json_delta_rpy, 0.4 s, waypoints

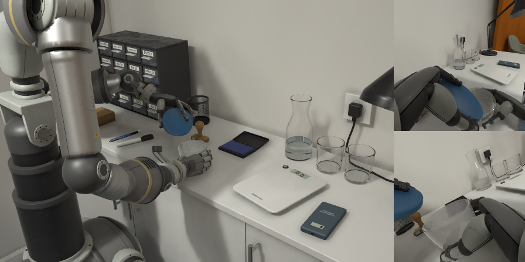R 448 -153 34, 65 68 -34, 75 -64 15, 81, tips 12 -4 104, 17 93 101, 3 88 105, -11 85 102, -23 84 88. L 455 -77 136, -24 -62 -75, -85 51 -15, 81, tips 12 7 104, 16 -75 108, 3 -98 104, -10 -81 102, -23 -83 88. Camera -360 -1010 658, 63 65 -41, 70 -71 -5

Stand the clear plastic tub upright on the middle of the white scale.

{"right": {"position": {"x": 8.5, "y": -47.9, "z": 33.8}, "rotation": {"roll": 0.0, "pitch": 0.0, "yaw": -5.1}, "grip": 0.83, "thumb": {"thumb_x": -0.6, "thumb_y": 22.1, "thumb_z": 1.5}, "index": {"index_x": 1.0, "index_y": -3.7, "index_z": 1.5}, "middle": {"middle_x": -1.0, "middle_y": -19.2, "middle_z": 0.3}, "ring": {"ring_x": 1.0, "ring_y": -3.9, "ring_z": 0.8}, "little": {"little_x": -0.6, "little_y": 0.5, "little_z": -0.1}}, "left": {"position": {"x": 0.9, "y": 33.7, "z": -5.7}, "rotation": {"roll": -6.2, "pitch": 3.0, "yaw": 11.5}, "grip": 0.81, "thumb": {"thumb_x": 0.3, "thumb_y": -10.7, "thumb_z": 1.0}, "index": {"index_x": -2.9, "index_y": -0.8, "index_z": -0.5}, "middle": {"middle_x": 2.9, "middle_y": 24.5, "middle_z": 3.0}, "ring": {"ring_x": 0.0, "ring_y": -1.4, "ring_z": -0.1}, "little": {"little_x": -0.1, "little_y": 0.0, "little_z": 0.0}}}
